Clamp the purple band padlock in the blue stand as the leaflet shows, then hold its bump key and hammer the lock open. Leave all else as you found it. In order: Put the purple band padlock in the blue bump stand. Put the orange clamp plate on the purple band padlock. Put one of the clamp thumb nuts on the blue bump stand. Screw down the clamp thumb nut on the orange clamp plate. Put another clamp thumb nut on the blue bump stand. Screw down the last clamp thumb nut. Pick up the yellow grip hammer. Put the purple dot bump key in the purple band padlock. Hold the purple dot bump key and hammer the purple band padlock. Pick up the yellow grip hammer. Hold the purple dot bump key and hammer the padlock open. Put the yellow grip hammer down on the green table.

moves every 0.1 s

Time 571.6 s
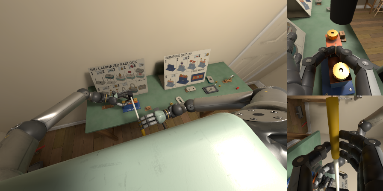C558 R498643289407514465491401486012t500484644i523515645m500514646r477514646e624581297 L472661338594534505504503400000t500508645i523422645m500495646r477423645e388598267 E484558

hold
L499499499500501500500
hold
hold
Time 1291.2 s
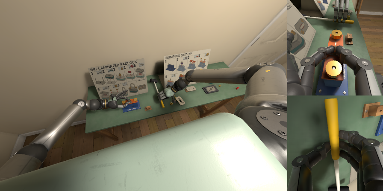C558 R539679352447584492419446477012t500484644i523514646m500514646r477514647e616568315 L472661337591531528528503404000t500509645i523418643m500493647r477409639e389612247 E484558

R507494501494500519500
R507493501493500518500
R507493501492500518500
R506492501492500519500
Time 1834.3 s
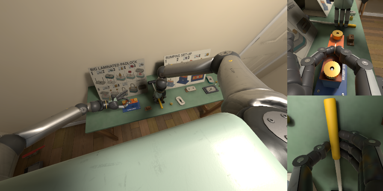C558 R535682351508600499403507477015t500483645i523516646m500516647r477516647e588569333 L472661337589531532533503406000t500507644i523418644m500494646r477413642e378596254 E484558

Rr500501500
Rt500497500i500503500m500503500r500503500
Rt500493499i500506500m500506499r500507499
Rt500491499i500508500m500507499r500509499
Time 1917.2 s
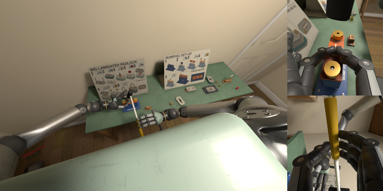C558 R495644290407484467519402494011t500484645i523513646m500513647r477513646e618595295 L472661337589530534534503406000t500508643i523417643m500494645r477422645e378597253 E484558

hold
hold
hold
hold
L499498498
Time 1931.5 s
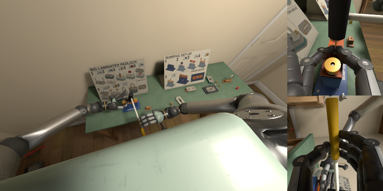C558 R497649291408494462507400498011t500484645i523514646m500513647r477513646e618593298 L471661337591524533534502406000t500508645i523413641m500493646r477413641e379599252 E484558

Lt500495498m500507497
Lr500495497
R499499499 Lt500494497i500496497m500509496r500496497
R497495498503500498500 Lt500495498m500507497
R495490497505501496500 Li500495497r500497498
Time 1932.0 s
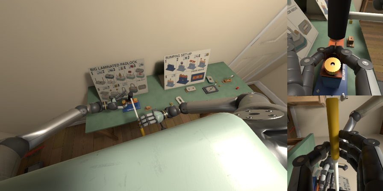C558 R496647291407497462505400496011t500484645i523514646m500513647r477513646e618592298 L471662337591524533534502406000t500508645i523413641m500493646r477413641e379599252 E484558

R496486496505501497500 Lr500496497
R498486497505501500500
R500491498 Lm500508497
Lt500494497i500499499m500510496r500497498
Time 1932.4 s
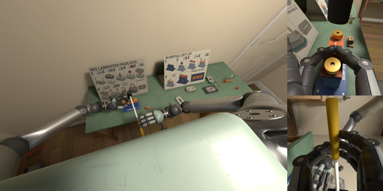C558 R496643290407500463504400491011t500484645i523514646m500513647r477513646e621589297 L471662337591524533534502406000t500508645i523410639m500493647r477412641e379599252 E484558

Lt500495498m500507497
Li500499499
L499499499500501500500i500497498r500497498
L499499499500504500500
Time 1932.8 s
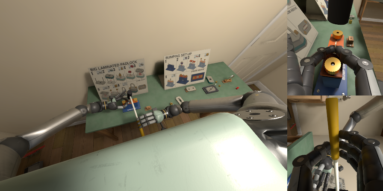C558 R496643290407499463504400491011t500484645i523514646m500513647r477513646e621589297 L471662337592524532533502406000t500508645i523412640m500493647r477410639e379599252 E484558

L499499500501505500500
L499499500501504500500
hold
Lm500508497
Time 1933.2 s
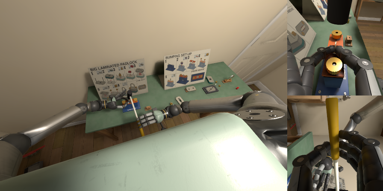C558 R496643290407499463504400491011t500484645i523514646m500513647r477513646e621589297 L471662337593524528528503404000t500508645i523409639m500493647r477409638e380598255 E484558

hold
Lr500499499
hold
L500500500500502500500
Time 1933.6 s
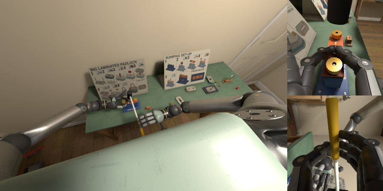C558 R496643290407499463504400491011t500484645i523514646m500513647r477513646e621589297 L471662337593524528528503404000t500508645i523409639m500493647r477410640e380598255 E484558

L500499500500505500500
L499499500
L500499500500502500500
L500499499
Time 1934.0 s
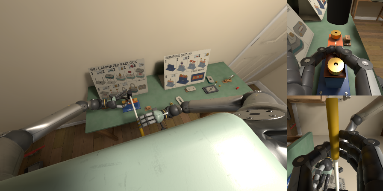C558 R496643290407499463504400491011t500484645i523514646m500513647r477513646e621589297 L471661337594524523523503403000t500508645i523409639m500493647r477411640e381597258 E484558

hold
hold
L499499499500501500500
L499499500500503500500
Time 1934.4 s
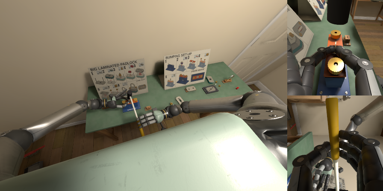C558 R496643290407499463504400491011t500484645i523514646m500513647r477513646e621589297 L471661337595524522522503403000t500508645i523409639m500493647r477411640e381597259 E484558

L500499500500503500500
Lm500507497
hold
hold
R501480494507500502500t500524488
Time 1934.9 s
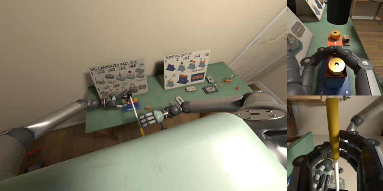C558 R496643290407499463504400491011t500484645i523514646m500513647r477513646e621589297 L471661337595524520520502402000t500508645i523409639m500493647r477411640e382596260 E484558

R501461491514501505500
R493452491517502506500
R485454493515502505500
R488477496
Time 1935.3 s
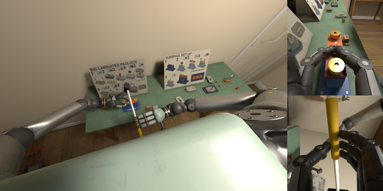C558 R493625287406500465510405471011t500484645i523514646m500513647r477513647e626581296 L470661337595524520520503402000t500508645i523409639m500493647r477411640e381596260 E484558

R497506500498499500500
R507547505485498496500
R513579510475497492500e476534506
R515594512470497490500e467543506
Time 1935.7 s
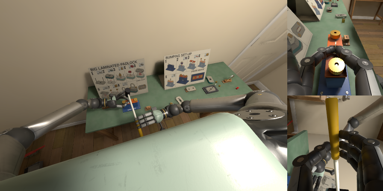C558 R495643290407499463505401490011t500484645i523514646m500513647r477513647e620589298 L471662337595524520520502402000t500508645i523409639m500493647r477411640e382596260 E484558

R513550507
R509476497508501502500i500491496r500487495
R507421491526503507500t500523489i500494498r500481493 Lt500494497m500509496r500497498
R501434491521502506500i500489496r500488495 Lt500492497i500501500m500511495r500498499
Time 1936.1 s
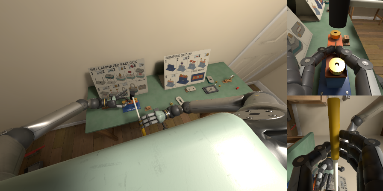C558 R499640290407499464506401487011t500484645i523515646m500514647r477513647e624585296 L471662337595524520520502402000t500508645i523409639m500493647r477411640e382596260 E484558

R490495497501500500500 Lt500493497m500509496r500499499
R484533503489499497500 Lt500495498m500507497
R489526503 Lt500496498i500496497
R496507500498500499500 Lr500501501
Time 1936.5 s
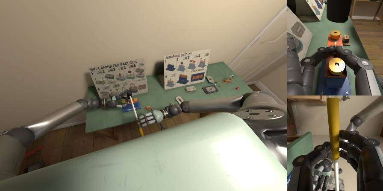C558 R495643290407499463505401491011t500484645i523515646m500514647r477513647e620590297 L471661337595524520520502402000t500509645i523414642m500493647r477410639e382596260 E484558

Lt500494497m500508496r500503501
Lt500492497i500496497m500510496r500503501
R501500499 Lt500495498m500506497r500501500
Li500495497r500504502
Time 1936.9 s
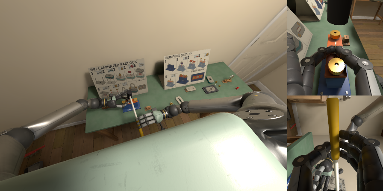C558 R495643290407499463504400491011t500484645i523515646m500514647r477513647e620590297 L471661337595524520520503402000t500508645i523414642m500493647r477413641e381596260 E484558

L499500500500502500500m500507497
L500500500500505500500i500494496r500503502
Lm500508497
Lt500493497i500499499m500509496r500502501
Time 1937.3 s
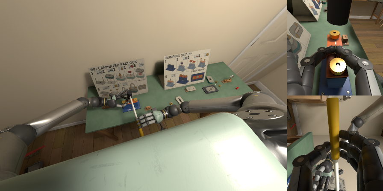C558 R495643290407500463504400491011t500484645i523515646m500514647r477513647e620590297 L471662338596524516516502401000t500509645i523409639m500493646r477416643e383595263 E484558

Lt500492497m500511495r500503501
Lt500491496i500501500m500512494r500503501
R500497499502500501500 Lt500490495m500515493r500503501
R502482496506500504500 Lt500489495i500498499
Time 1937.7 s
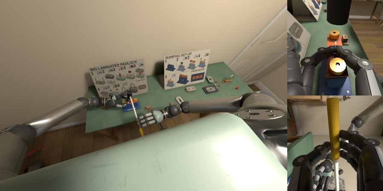C558 R495643290407499463504401491011t500484645i523515646m500514647r477513647e620589297 L471662338596524516516502401000t500508645i523414642m500494646r477420644e383595263 E484558

R504464493511500507500 Lr500502501
R496454492515500508500e512479501 L499499499
R486455493515501507500e505485505
R487474496e500495504 Lt500492496m500513494
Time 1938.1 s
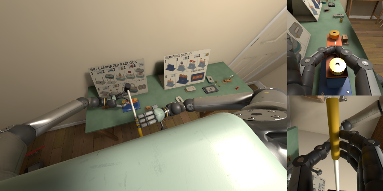C558 R493626288407497464514405472011t500484645i523515646m500514647r477513647e624582298 L470661338596524516516502401000t500508645i523412641m500494646r477422645e382595263 E484558

R496502499499499500500 Lt500495498m500508497
R506542504487498496500 Li500499499m500507497r500499499
R512575509476497492500 Lt500494497m500509496
R515591511471497490500 Lt500494498i500498499m500507497r500498499
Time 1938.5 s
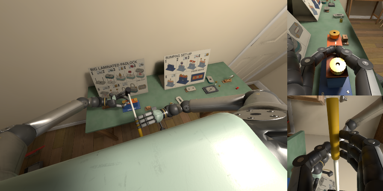C558 R495642290408496462509401490011t500484645i523515646m500514647r477513647e620590298 L471662338596524516516502401000t500509645i523413641m500493647r477422644e383595263 E484558

R513563508480498493500 Lt500495498
R509490499503501500500 Lt500494497m500508496r500498500
R506430493523503506500t500522489i500494497m500485494r500481493 Lt500492497m500510496r500500501
R503421491525503508500i500490496r500486494 Lt500491496i500499499m500511495r500502501
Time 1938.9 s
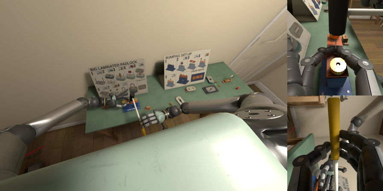C558 R499642290407496462508401491011t500485645i523515646m500514647r477513646e622588296 L471662337596524516516502401000t500509645i523412640m500494646r477419644e383595263 E484558

R493478495507500502500i500486494r500490496e503491504 Lt500490496m500512494
R484528501491499497500e480524510 Lt500494497m500508496
R487531503490499497500i500489495r500488495 Lt500496498i500496497m500507497r500498499
R495510501 Li500494496r500496498
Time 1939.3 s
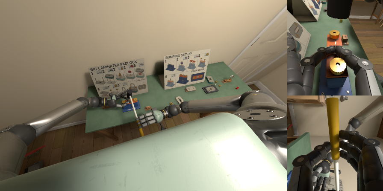C558 R495643290408496462508401492011t500484645i523515646m500514647r477513646e619590298 L471661337596524516516502401000t500509645i523415642m500493646r477421645e383595263 E484558

Lt500493497m500508496r500497499
Lt500492497i500496497m500509496r500501500
Lt500491496m500511495
Lt500495498m500506498
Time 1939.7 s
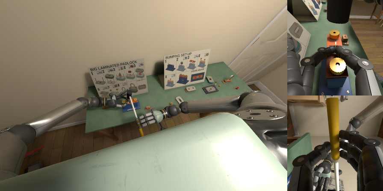C558 R495643290408496462508401492011t500484645i523515646m500514647r477513646e619590298 L470661338596524516516502401000t500509645i523414642m500494646r477420644e382595263 E484558

L500500500500502500500i500495497r500498499
L500500500500504500500r500497499
L499499500500504501500t500494497m500508496
Lt500492497i500498499m500510496r500501500
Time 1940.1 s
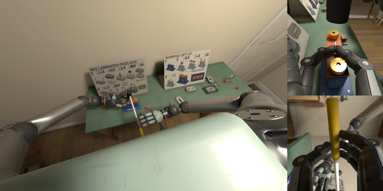C558 R495643290408496462508401492011t500484645i523515646m500514647r477513646e619590298 L471661338596524512512502401000t500509645i523410640m500493647r477418643e384594266 E484558

Lt500491496m500511495r500503501
Lt500490495i500501501m500512494
Lt500489495m500514493r500502501
R502487496505500501500
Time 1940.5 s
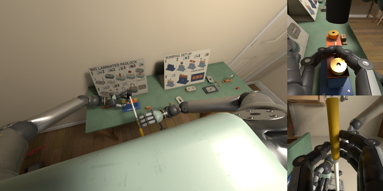C558 R495643290408496462508401491011t500484645i523515646m500514647r477513646e619590298 L471661338596525512511502401000t500509645i523411640m500494646r477421644e384594266 E484558

R505469493511501501500
R499457492515502502500 Lm500514493
R488453493516502504500
R486468495511501504500
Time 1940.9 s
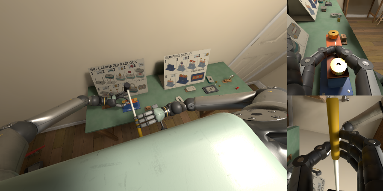C558 R493625288407500464511405471011t500485645i523515646m500514647r477513646e625581297 L470661338596525512512502401000t500509645i523412641m500494646r477422645e383594266 E484558

R493494497502500501500
R503530502490499497500
R510567508479497493500
R514588511472497491500
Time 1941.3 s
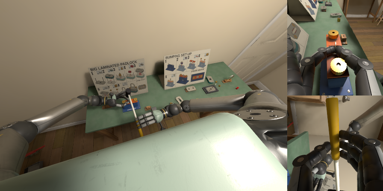C558 R495644290408499462505401491011t500485645i523515646m500514647r477513646e621587298 L471661338596525512512502401000t500509645i523412641m500494646r477422645e384594266 E484558

R514579510474497492500e470537505
R510514502495499498500
R506442495519502505500t500522490i500494499r500481493
R505413491528504508500
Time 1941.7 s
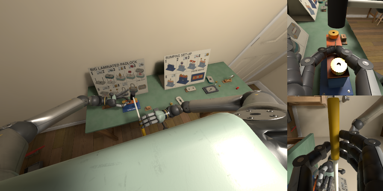C558 R499640290408499462506401488011t500484645i523515646m500514647r477513646e621589298 L471661337596525512512502401000t500509645i523412641m500494646r477422645e384594265 E484558

R496458494514502504500i500487496r500490497
R485520500493499498500
R485535503488498497500i500489496r500488496
R492517502 Lt500492497m500510496r500501501
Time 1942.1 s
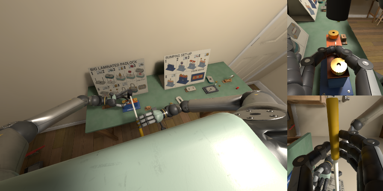C558 R495643290408498461505401491011t500484645i523514646m500513647r477513647e620589298 L471661337596525511511502401000t500509645i523412641m500494646r477422645e384594266 E484558

Lt500491496m500511495
Lt500490495m500512494
Lt500489495m500514494
Lm500514493
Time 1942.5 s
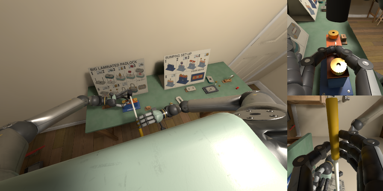C558 R495643290408498461505401491011t500484645i523514646m500513647r477513647e619590298 L471661338596525512512502401000t500509645i523412641m500494646r477423645e383594266 E484558

L499500500500502499500
L499500500500504500500
L499499501500505500500
hold
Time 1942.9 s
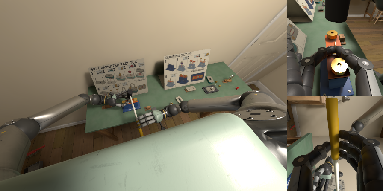C558 R495643290408499462505401491011t500484645i523514646m500513647r477513647e619590298 L471661338597524507507502400000t500509645i523412641m500494646r477423645e385593269 E484558

hold
hold
L499500499501493500500
L499500497501487500500
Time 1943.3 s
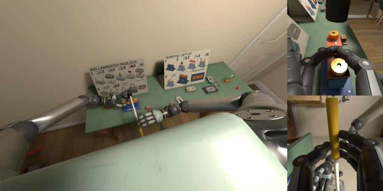C558 R495643290408498462505401491011t500484645i523514646m500513647r477513647e619590298 L471661338596524514514503401000t500509645i523412641m500494646r477423645e384594266 E484558

L498499496500490500500
R500499498
hold
Lm500511495
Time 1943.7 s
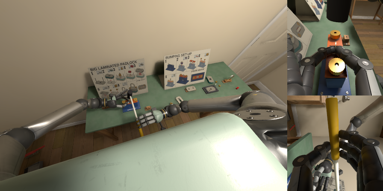C558 R495643290408499462505401491011t500484645i523514646m500513647r477513647e620590298 L471661337595524520520502402000t500508645i523412641m500494646r477423645e382596260 E484558

Lt500494497m500506498
Lt500497499i500499500m500503499
Lt500501500m500501500
Lm500500499
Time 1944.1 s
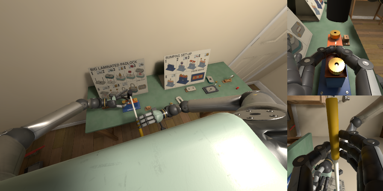C558 R495643290408499462505401491011t500484645i523514646m500513647r477513647e620590298 L471661337595524520520503402000t500510645i523412641m500493647r477423645e382596260 E484558

L500500499t500501500i500500501m500500499
Li500502501m500499499
Lt500501500i500501500m500499500
Lt500506500i500498499m500495500r500497499
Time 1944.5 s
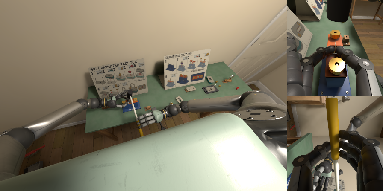C558 R495643290408499462505401491011t500484645i523514646m500513647r477513647e620590298 L471661337595524520520503402001t500510645i523416643m500491646r477423645e382596260 E484558

Lt500507499i500494496m500495500r500486493
Lt500508500i500488492r500486492
Lt500507500i500485489m500497500r500487492
L501499497500495500500m500498501r500490493
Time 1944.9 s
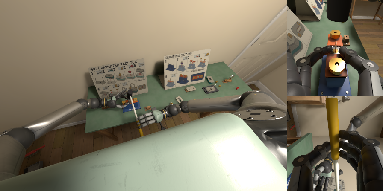C558 R495643290408499462505401491011t500484645i523514646m500513647r477513647e620590298 L471661337595524521521503402013t500517644i523404635m500487646r477407637e382596260 E484558

L501500496500488500500r500490492
L500499496500488500500t500502501i500496496
L500499497501493500500i500497497
L500499499t500501501i500497497r500496496
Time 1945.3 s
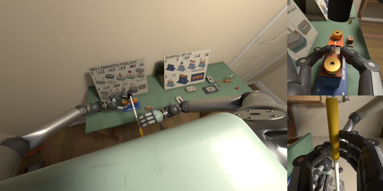C558 R495643290408499462505401491011t500484645i523514646m500513647r477513647e620590299 L471661337591524533533503406016t500519645i523401632m500485647r477402633e379599252 E484558

Lt500499501r500496496
hold
Lt500498500
L500499499500500501500t500497500i500496496
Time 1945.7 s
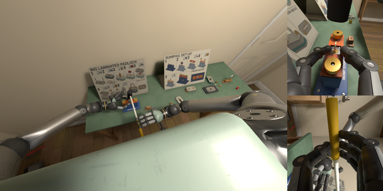C558 R495643290408499462505401491011t500484645i523514646m500513647r477513647e620590298 L471661337591524533533503406015t500519646i523400632m500485647r477403634e379599252 E484558

L502499500499500504500e498493505
L503498500498500506500t500497500r500496496
Lt500497499
L501499499499500502500
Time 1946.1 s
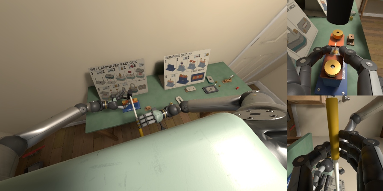C558 R495643290408499462505401491011t500484645i523514646m500513647r477513647e620590298 L471661337590530532533503406012t500516645i523400632m500485647r477403634e378597253 E484558

Lt500499499
Lr500496497
Lt500497500i500497497m500503500r500495495
Lt500495500m500506500
hold
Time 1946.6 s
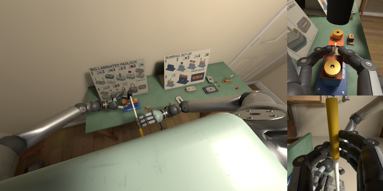C558 R495643290408499462505401491011t500484645i523514646m500513647r477513647e620590298 L471661337589531532533503406008t500514645i523400632m500488647r477402633e378597253 E484558

Lt500495500i500497497m500506500
Lt500495500m500506500
Lt500495500
Lt500498499m500505497
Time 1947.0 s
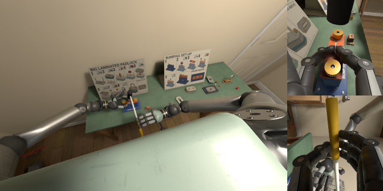C558 R495643290408499462505401491011t500484645i523514646m500513647r477513647e620590298 L471661337589531532533503406000t500509645i523401632m500493648r477402633e378597253 E484558

Lt500494496i500499499m500512493r500498498
Lt500491495i500503502m500517491r500502501
Lt500495497i500505504m500510495r500504503
Li500505504r500504503
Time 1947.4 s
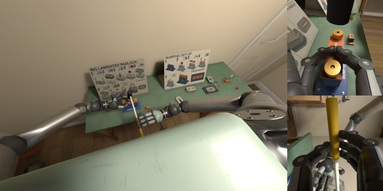C558 R495643290408499462505401491011t500484645i523514646m500513647r477513647e620590298 L472661337589531532533503406000t500509644i523406637m500494646r477407637e378597253 E484558

Li500503502r500503502
Li500502502
hold
hold
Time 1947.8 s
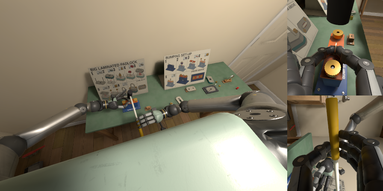C558 R495643290408499462505401491011t500484645i523514646m500513647r477513647e620590298 L472661337589531532533503406000t500509644i523410639m500494646r477413641e378597253 E484558

Li500501501r500498499
hold
hold
hold
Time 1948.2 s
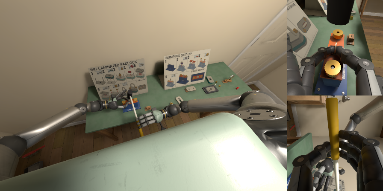C558 R495643290408499462505401491011t500484645i523514646m500513647r477513647e620590298 L472661337589531532533503406000t500509644i523411640m500494646r477412641e378597253 E484558

R509499501
R520499504
R529499506
R533499507
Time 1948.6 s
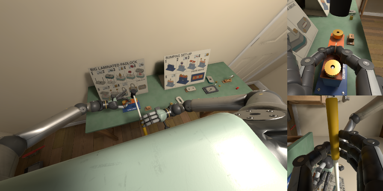C558 R502643292408499462505401491011t500484645i523514646m500513647r477513647e623585296 L472661337589531532533503406000t500509644i523411640m500494646r477411640e378597253 E484558

R538501512500500499500
R541504516500500498500
R543507520500499497500
R542509522500499497500
